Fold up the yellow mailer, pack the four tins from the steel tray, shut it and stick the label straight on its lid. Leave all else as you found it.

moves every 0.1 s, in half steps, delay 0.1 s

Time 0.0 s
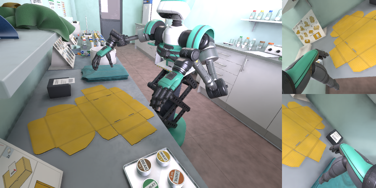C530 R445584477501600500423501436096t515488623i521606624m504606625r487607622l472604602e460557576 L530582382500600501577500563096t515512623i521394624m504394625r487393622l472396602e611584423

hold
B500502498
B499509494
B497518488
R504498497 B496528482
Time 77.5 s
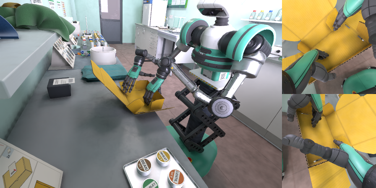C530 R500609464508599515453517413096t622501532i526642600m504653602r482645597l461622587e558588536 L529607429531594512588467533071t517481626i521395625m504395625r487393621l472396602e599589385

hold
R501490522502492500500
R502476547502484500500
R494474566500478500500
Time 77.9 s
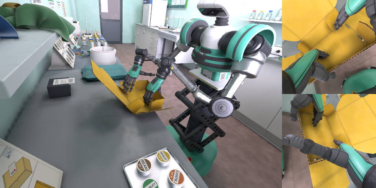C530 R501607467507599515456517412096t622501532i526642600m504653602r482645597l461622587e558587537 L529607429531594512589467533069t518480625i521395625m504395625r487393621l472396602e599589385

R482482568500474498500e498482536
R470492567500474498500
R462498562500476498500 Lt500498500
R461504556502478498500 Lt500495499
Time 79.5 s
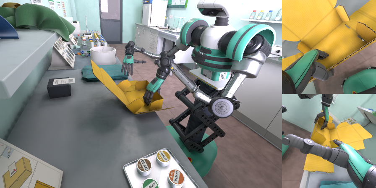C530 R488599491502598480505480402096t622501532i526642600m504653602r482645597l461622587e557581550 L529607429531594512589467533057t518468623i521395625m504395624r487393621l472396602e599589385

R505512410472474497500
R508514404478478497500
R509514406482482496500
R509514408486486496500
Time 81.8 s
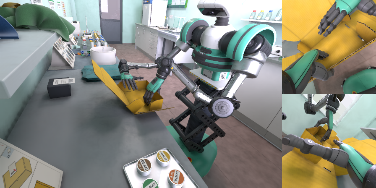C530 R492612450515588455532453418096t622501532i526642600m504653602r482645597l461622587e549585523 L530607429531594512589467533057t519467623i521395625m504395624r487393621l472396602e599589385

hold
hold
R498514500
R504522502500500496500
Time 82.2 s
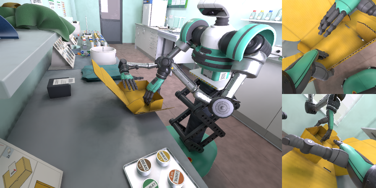C530 R492612450515589456532454417096t622501532i526642600m504653602r482645597l461622587e549585523 L530607429531594512589467533057t519467623i521395625m504395624r487393621l472396602e599589385

R513530506498500498500
R521536507
R521538509500500496500
R521536509500500496500
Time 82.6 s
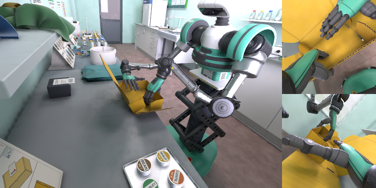C530 R495614451512588455534454418096t622501532i526642600m504653602r482645597l461622587e551587525 L530607429531594512589467533057t519467623i521395625m504394624r487393621l472396602e599589385

R521534509498498496500
R521532507498498496500
R519528506
R514526504501500494500
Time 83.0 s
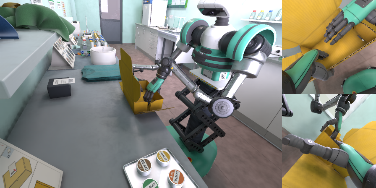C530 R500617453508588454536454419096t622501532i526642600m504653602r482645597l461622587e557589528 L530607429531594512589467533057t519467623i521395625m504394624r487393621l472396602e599589385

R504526500
R502528500
R502530500
hold
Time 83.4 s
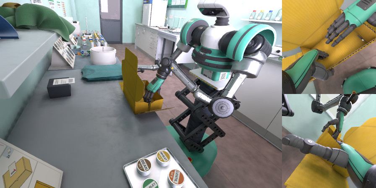C530 R500618453508588454536454418096t622501532i526642600m504653602r482645597l461622587e558590529 L530607429531594512589467533057t519467623i521395625m504394624r487393621l472396602e599589385

hold
R502532498 L495498495500498498500t496507502i500505501m500508502r500505500l500503502
R502534498 L489476493498498504500i500510501m500513502r500510500l500507504
L483448490494502515500t497506501i500510500m500513501r500512500l500508504
R504534500 L485430490491506525500i500507499m500511500r500512500l501509504
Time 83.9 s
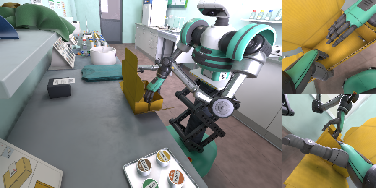C530 R500618453507589454536455418096t622501532i526642600m504653602r482645597l461622587e558590529 L529606429529595511589469534055t516472625i521402627m504401626r487399622l472399604e598588385

L488426486488512533500t500502499i500508499m500511499r500512500l501509503
L486426480487516539500t500502500i500511500m500512500r500512500l500508502
L486430452489520543500t500503500i500511500m500512500r500512500l500510501
L486438420491520545500t500504500i500512500m500505500r500510500l500513500
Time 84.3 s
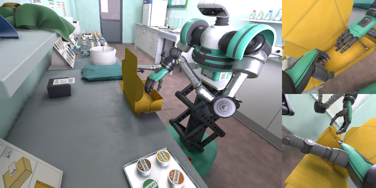C530 R500618453507589454536455418096t622501532i526642600m504653602r482645597l461622587e558590529 L526591426508600502596492528045t515476624i521415625m504417625r487415621l473411609e597585380

L485452391490516547500i500505500m500505500r500505500l500506500
L485464377490510547500t500502500m500501500r500503500l500505500e622460404
L484480379488496547500t500495499i500501499m500502499l500502500
L485494393489484545500t500501500i500502500m500502500
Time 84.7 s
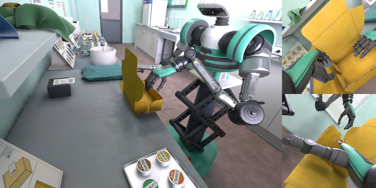C530 R500618453507589454536455418096t622501532i526642600m504653602r482645597l461622587e558590529 L523580406475597496595526517041t515480624i521424626m504424625r487424622l472422609e615580362

L481504427492484531500t500497500i500503500m500502500
L471506456496490514500t500503500i500501500
L450504468500496504500t500502500
L433502468500500502500
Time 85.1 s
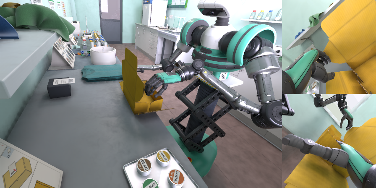C530 R500618453507589454536455418096t622501532i526642600m504653602r482645597l461622587e558590529 L519579389455588488585547523036t515478624i521427625m504426625r487425622l472424609e629576357

L427502469500506500500
L433502474500508500500
L454502482500506500500
Li501498501
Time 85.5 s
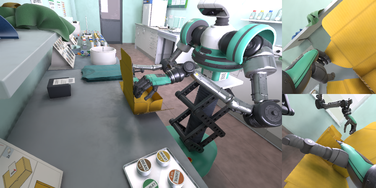C530 R500618453507589454536455418096t622501532i526642600m504653602r482645597l461622587e558590529 L506579383454588489586547520038t515480624i521428625m504426625r487425622l472424609e621576357

hold
Li501498501
Li500498500
hold
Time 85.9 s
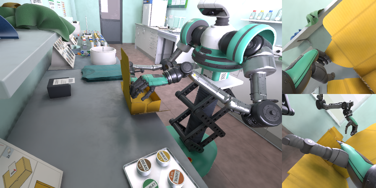C530 R500618453507589454536455418096t622501532i526642600m504653602r482645597l461622587e558590529 L504579383453588489586548519038t515480624i521427626m504426625r487425622l472424609e620576357

L492506499
L490508501
L490508501i500497500
hold
hold
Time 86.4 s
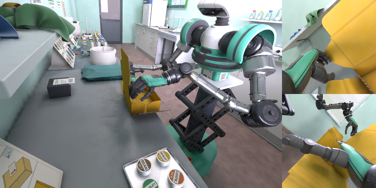C530 R500618453507589454536455418096t622501532i526642600m504653602r482645597l461622587e558590529 L503579383453588489586548519039t515480624i521426625m504426625r487425622l472424609e619576358

hold
Li500498501e499510510
Le498532534
Le497550556
Le496554568
